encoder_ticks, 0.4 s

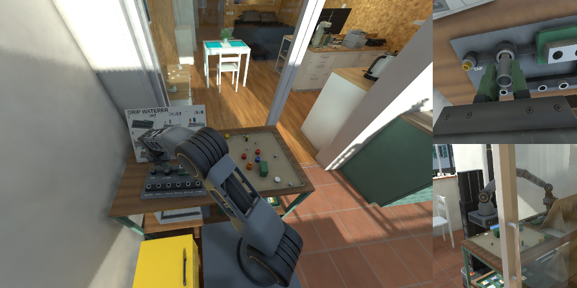R joints -43 43 80 -5 53 49, 478 369 94, 11 0 -99, -6 -100 0, 21. Torso joints 486. Base. Head -7 47. Camera 19 157 693, 68 -8 -73, -12 -99 0
1560,2539,2956,1985,2649,2610,21,486,0,0,2048,1968,2582

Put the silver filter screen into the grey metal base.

1560,2551,2958,1984,2635,2611,0,486,0,0,2048,1968,2582
